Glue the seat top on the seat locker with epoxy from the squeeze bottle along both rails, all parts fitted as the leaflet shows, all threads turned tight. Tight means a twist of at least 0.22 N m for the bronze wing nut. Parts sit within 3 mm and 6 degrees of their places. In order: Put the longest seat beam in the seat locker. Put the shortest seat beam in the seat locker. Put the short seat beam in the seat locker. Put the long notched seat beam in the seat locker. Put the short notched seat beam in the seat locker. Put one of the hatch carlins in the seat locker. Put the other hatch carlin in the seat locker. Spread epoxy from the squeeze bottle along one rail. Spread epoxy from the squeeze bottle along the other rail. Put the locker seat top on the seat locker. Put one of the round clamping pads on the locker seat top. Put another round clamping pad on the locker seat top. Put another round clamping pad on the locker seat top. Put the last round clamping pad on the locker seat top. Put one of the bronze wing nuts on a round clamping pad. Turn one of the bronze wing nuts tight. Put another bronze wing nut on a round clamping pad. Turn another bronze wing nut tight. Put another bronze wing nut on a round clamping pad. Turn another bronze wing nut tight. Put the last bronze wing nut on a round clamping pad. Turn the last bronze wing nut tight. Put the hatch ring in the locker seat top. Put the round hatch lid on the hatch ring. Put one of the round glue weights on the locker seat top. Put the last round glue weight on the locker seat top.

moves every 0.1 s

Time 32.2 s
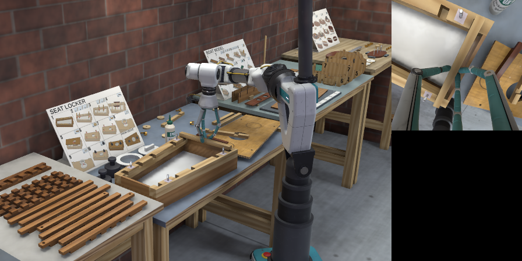C522 R513715761497600497565504576016t500476700i510506698m495506699e534666846

R501507499
R501507499
R501507499
R501507499
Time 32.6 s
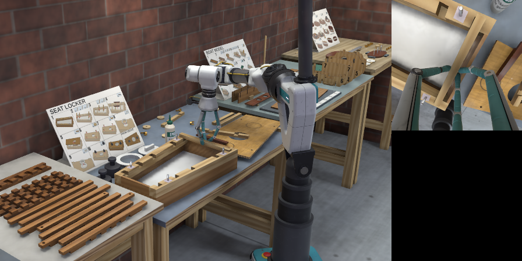C522 R513718761497600497565504576016t500476700i510506698m495506699e534667847

R501507499
R501506499
R501499499
hold
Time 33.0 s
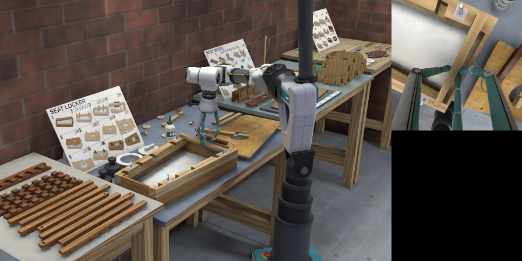C522 R513719761497600497565504576015t500476700i510506698m497506699e535667847

hold
hold
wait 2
Ri499499500m502495499
Rt500504499i501500500m499497499
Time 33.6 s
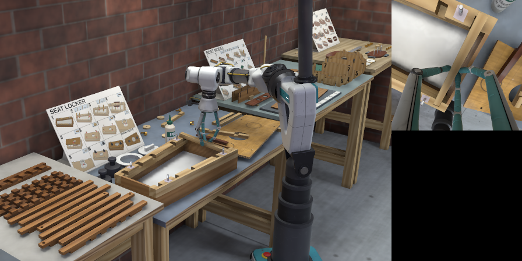C522 R513719761497600497565504576015t500476700i510506698m497506699e535667847

R501498498t500501499i506503500m490502500
Rt500499500i511506501m483506501
Rt500498500i511507501m483506501
Rt500498500i510507501m488505500
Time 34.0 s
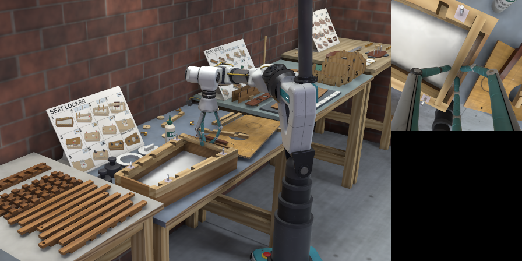C522 R513719761497600497565504576031t500475699i517508698m481511700e534667847

Ri509508501m496502500
Ri508508502
Ri507508502
R501499501i507509502
Ri507510503
